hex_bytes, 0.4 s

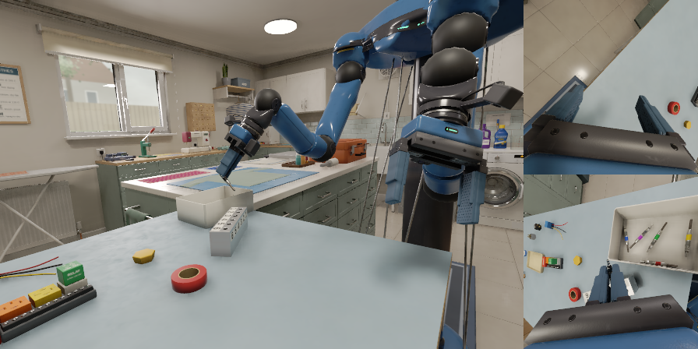R -108 103 691, -57 81 -15, 32 39 86, 9. L 235 113 353, -31 87 -38, -95 -30 10, 94. Camera 256, -1 17 99, 100 4 0

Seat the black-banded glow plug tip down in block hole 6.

68D62E82196FA7B5EAFFF7FF801800800800800000
